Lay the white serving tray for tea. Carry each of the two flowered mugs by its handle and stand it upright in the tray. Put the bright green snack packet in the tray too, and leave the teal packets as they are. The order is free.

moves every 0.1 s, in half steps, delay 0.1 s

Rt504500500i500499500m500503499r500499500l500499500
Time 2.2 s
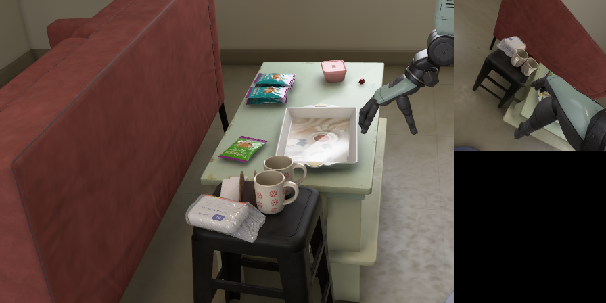C529 R581683588500600500403500525096t515488623i521606624m504606625r487607622l472604602e618536584

Rt504512502m500513497r500490501l500490505
Rt502522503i501495501r499483503l497486506
Rt500524502i500492502m500510498r497483502l496485506
Rt501522500i500491502m500507499r497483501l497485504
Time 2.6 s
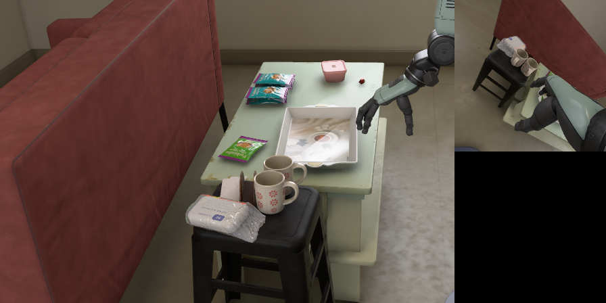C529 R581683588500600500403500525092t518503626i522602625m504618623r487594624l470593608e618536584

Rt501514499i500493501r499483500l498485503
Ri500495500r500484499l499485502
Ri500496500r501485498l501485501
Ri500495500r502486497l503486500
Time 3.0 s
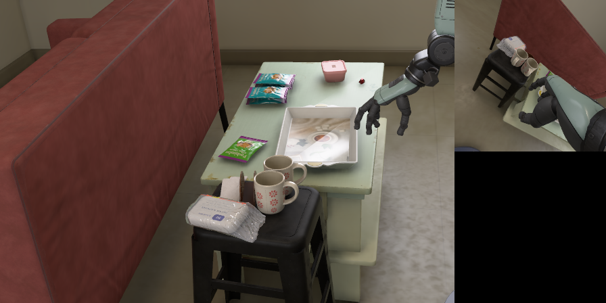C529 R581683588500600500403500525073t519520625i521593626m504624622r485573624l467574611e618536584

Ri500495500r502487497l505487499
Ri500495500r502488498l505487498
Ri500496499r501489498l505488497
Ri500497499r501491498l505490496
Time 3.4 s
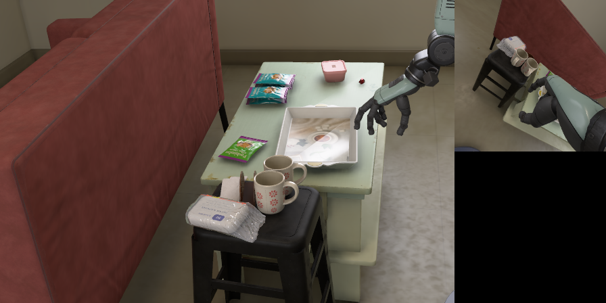C529 R581683588500600500403500525069t519521625i521587626m504624622r487557620l472557610e618536584

Rl503493497
Rl502495497
R498500501l502496497
R492504501497504503500l502497497
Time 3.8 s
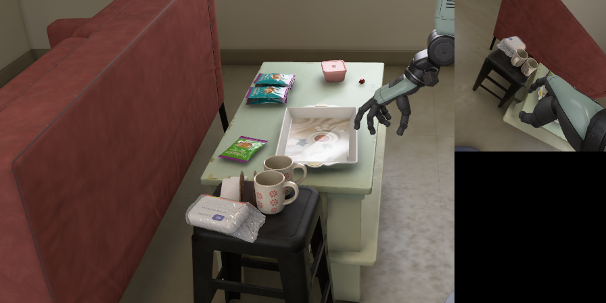C529 R581683588500600500403500525068t519521625i521584625m504624622r488550619l477548606e618536584

R478510504492512507500l501497497e483516511
R464520508484520513500l501497497e470530521
R449528512476528516500l501497497e458544530
R435536515470534521500l501497497e449556540
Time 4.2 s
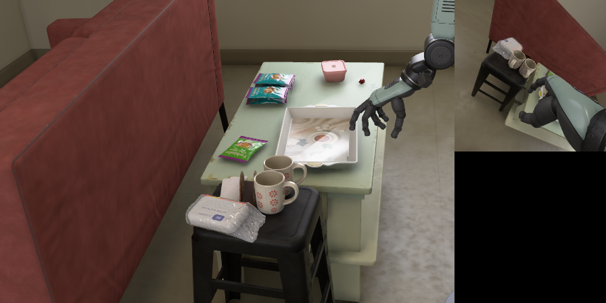C529 R576685589495600495405497532068t519521625i521584625m504624622r488550619l478544602e615539585

R425542517461542526500l501498497e445570550
R420548521454546531500l501498497e441584558
R419552524447550534500l501498497e443596568
R420556527441552536500l501498497e447606573
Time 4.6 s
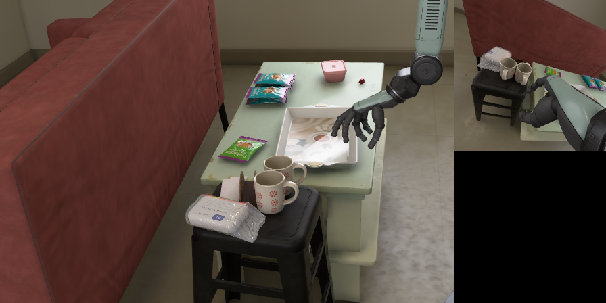C529 R565691591479595478415494552068t519521625i521584625m504624622r488550619l479541598e606550593

R426556531436554539500l501499497e455614576
R434554535432554540500l500499497e464620577
R444552537432552540500e475620577
R455548537433548537500l500500499e484616573
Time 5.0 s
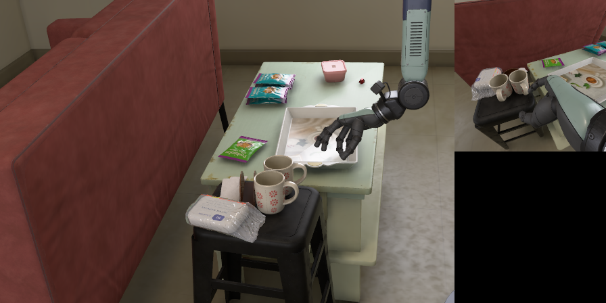C529 R549701596446571455439503579068t519521625i521584625m504624622r488550619l480539594e598569606

R467544537437542536500e494608565
R477536535442536532500e499596556
R487532531449530529500e503584546
R493524526459524523500e506566536
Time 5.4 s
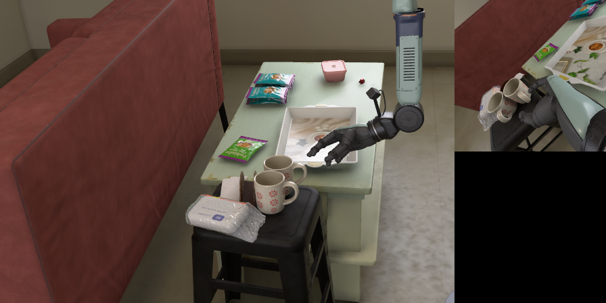C529 R542707602422539451457524587068t519521625i521584625m504624622r488550619l480539593e596588618

R497518519470518516500e505548524
R498510512482510509500
hold
hold
